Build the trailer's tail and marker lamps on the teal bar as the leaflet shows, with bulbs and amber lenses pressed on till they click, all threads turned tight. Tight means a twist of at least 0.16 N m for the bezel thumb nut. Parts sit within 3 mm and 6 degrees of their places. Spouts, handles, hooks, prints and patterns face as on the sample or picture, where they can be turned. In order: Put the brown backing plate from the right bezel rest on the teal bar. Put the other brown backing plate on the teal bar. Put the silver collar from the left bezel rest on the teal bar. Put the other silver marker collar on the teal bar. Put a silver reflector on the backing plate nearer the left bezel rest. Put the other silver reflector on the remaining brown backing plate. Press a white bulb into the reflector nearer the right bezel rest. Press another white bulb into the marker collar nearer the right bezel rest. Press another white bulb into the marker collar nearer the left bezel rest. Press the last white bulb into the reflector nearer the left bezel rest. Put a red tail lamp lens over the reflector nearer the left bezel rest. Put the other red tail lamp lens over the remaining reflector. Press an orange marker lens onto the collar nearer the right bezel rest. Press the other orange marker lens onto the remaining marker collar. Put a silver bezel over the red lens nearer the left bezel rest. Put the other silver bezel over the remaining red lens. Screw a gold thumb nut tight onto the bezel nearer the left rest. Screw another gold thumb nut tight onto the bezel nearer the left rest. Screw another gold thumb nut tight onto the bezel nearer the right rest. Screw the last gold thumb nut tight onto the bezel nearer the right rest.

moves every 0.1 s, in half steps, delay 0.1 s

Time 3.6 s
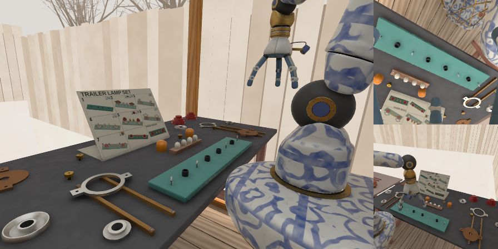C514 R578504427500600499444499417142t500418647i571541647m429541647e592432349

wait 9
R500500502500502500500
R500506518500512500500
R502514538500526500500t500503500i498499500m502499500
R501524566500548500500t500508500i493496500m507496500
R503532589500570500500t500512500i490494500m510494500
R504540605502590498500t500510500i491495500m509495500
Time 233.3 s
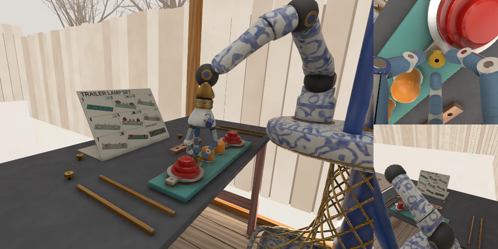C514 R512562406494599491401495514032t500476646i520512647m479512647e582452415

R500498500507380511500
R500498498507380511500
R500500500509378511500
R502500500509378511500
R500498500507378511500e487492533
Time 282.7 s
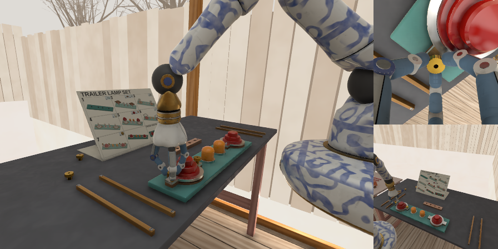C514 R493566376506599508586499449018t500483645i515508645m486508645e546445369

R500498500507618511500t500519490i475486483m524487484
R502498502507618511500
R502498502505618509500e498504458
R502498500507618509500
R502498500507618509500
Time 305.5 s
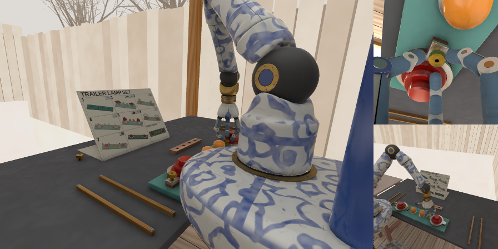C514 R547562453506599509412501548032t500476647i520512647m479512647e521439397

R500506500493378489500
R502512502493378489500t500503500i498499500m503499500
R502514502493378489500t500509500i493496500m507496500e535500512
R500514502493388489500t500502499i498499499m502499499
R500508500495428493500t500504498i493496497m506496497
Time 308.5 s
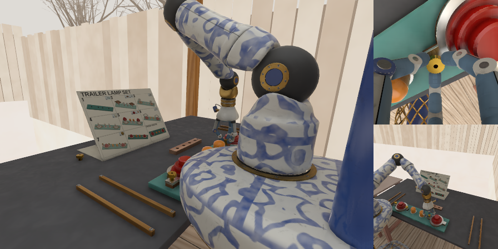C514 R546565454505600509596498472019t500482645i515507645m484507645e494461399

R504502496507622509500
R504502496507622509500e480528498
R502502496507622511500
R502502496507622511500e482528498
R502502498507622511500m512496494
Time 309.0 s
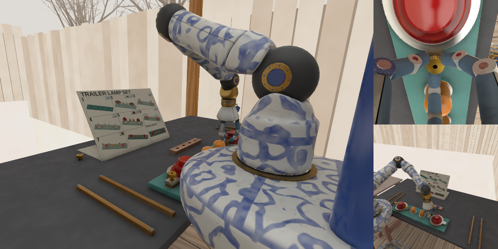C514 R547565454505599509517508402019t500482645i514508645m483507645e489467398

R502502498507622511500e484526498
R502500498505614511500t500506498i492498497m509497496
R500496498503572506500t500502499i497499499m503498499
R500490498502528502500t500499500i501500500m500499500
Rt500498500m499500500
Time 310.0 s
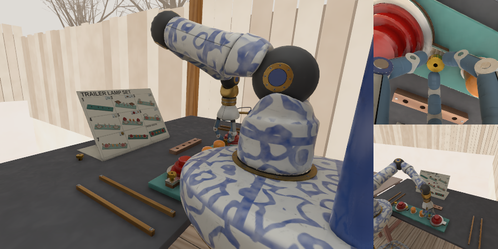C514 R547564454506599509435510425025t500479646i516510645m480508645e487470397

R500488498495406491500t500499501i503502501m500502501
R500492498493384489500t500498501i503502501m499503501
R500496500493378489500i503501501
R500498500493378489500e516474500
R500498500493378489500t500499500
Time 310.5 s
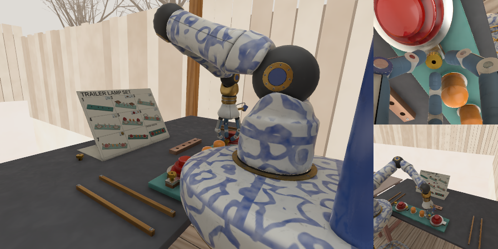C514 R547562453505599509519508402030t500477647i519511646m480511646e490464397

R500500500493378487500
R500500500493378487500e520474500
R500500500493378489500
R500498500491378489500
R500498500491378489500e526470501
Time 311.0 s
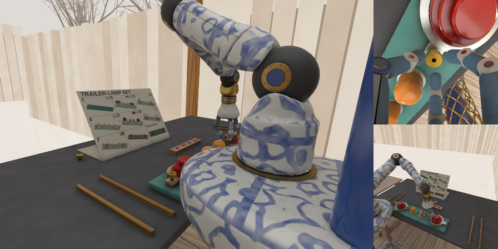C514 R547562453506599509596497474031t500476647i520511646m479511646e496456397

R500498500493378489500
R500500500493378489500
R500500500493378489500e532472501
R500500500493378489500
R498498500491378489500
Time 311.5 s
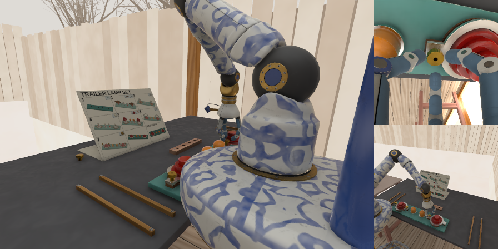C514 R547562453506599509565490575031t500476647i520511646m479511646e504448397

R500498500491380489500
R500500500493380489500
R500500500493378489500e538478502
R500498500493378489500
R500498500493378489500
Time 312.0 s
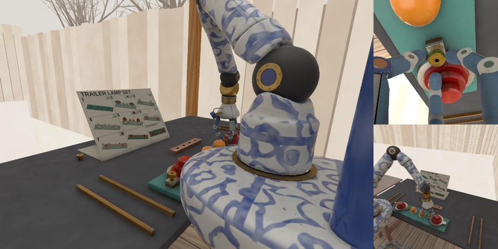C514 R547562453506599509461494592031t500476647i520511646m479511646e515441398

R500500500493378489500
R500500500493380489500
R500500500493380489500e534488501
R500500500493378489500
R500500500493378487500
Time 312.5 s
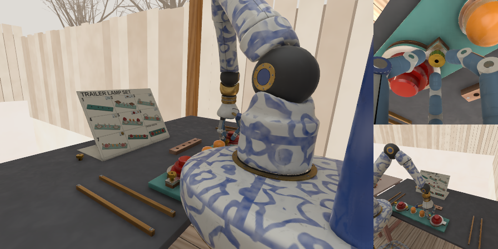C514 R547562453506599509400505506031t500476647i520511646m479511646e526437398

R500504500493380487500
R500510502493380489500t500503500i498499500m502499500
R500516502493378489500t500508500i493496500m507497500
R502514500493386491500t500502500i498499500m502500500e563502510
R500508500497428494500t500505498i494497497m507497497e552500507
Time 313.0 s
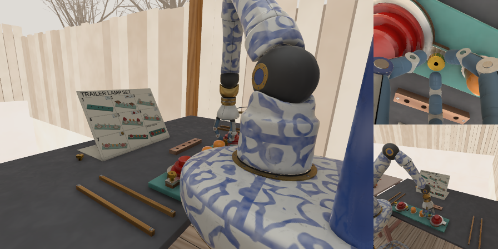C514 R547564454506599509452511413023t500481647i517509647m482510647e538437400

Rt500508496i490494495m511494495
Rt500510495i487492493m514492493
Rt500505498i492495496m509495496
hold
R500498500500500500500
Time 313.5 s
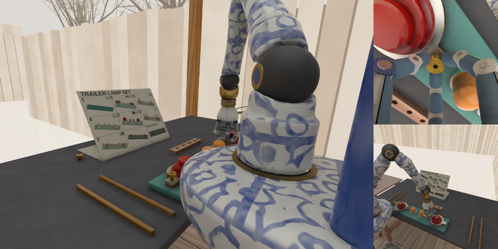C514 R547565454506599509471510405019t500483645i515509645m484509646e541437401

R500500500500526502500
R500500500503574508500e490502499
R500500500505608511500
R500500500507620511500t500507497i490495495m509494495
R500500500507622511500t500508497i489495495m511493495
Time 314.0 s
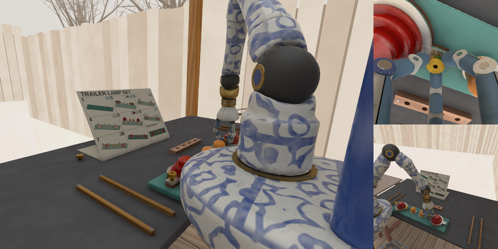C514 R547565453506599508418509444019t500483646i515508645m484510646e537437400

R502500500507622511500t500509496i488494494m512492494
R502500500507622511500
R500500500507622511500m513492493
R500500500507622511500t500507497i488493494
R502500500507620511500
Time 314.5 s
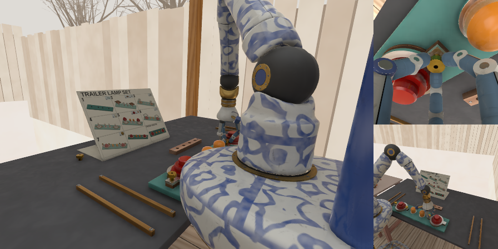C514 R547565453506599509414501550019t500484645i515509645m484510646e527439400

R502500500507620511500e454514499
R502500500507622511500
R502500500507622511500
R502500500509622511500
R502500500509622509500i486494493m511491493
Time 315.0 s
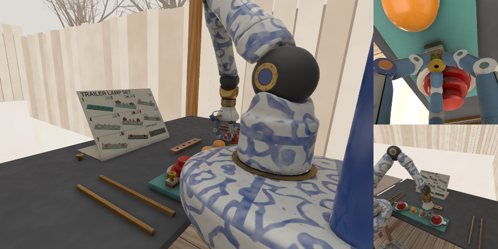C514 R546565454505599509507491599019t500484645i516508646m485510646e516443400

R502500500507620509500
R502502500507620511500e454528497
R504500500509622511500
R504500498507622511500
R504502498507622511500
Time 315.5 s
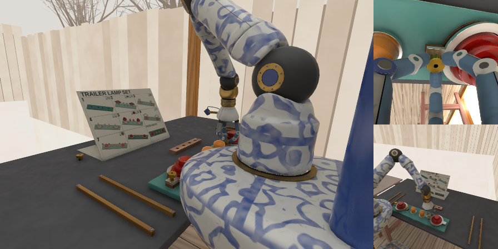C514 R546565454505599509592492537019t500483645i515509646m485509646e505450399

R502502498507622509500e460532498
R502500498507622509500
R502502498507622511500
R502502498507622511500e468534499
R502500498507620509500
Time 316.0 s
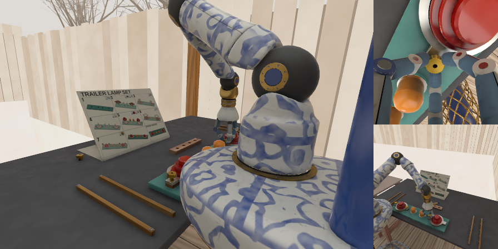C514 R547565454505600508574502433019t500482646i514508646m484508645e496458399

R502502498507620509500
R502502498507622511500
R502500498507622511500t500509496i489494494e476532498
R502502500507622511500e470542497
R502502500507622511500
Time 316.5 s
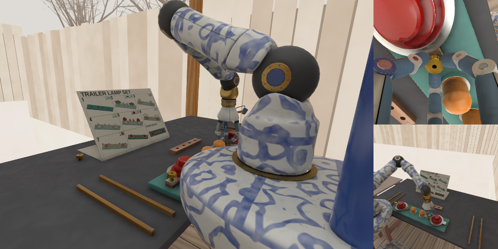C514 R547565454505599509473510404019t500482646i513509645m484508646e490466398

R502498500505596509500t500505498i495497497m506497497e482526498
R502492500502548502500t500499500i500499500m500499500
R502490500500514500500i501500500m499500500
Rt500498500i501500500
Rt500497500i501500499m499500499
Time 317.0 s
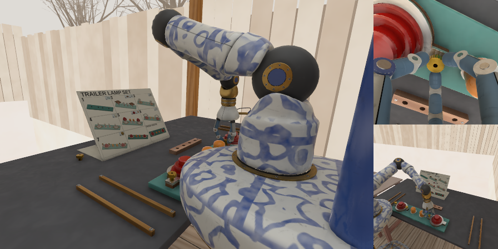C514 R547564454506599508434510425023t500481646i515510646m481510647e488469398

Rt500497500i502501499m499500499
Rm499499499
R498496498498474498500
R498490498497430494500
R498488498495398491500t500499500i502500501
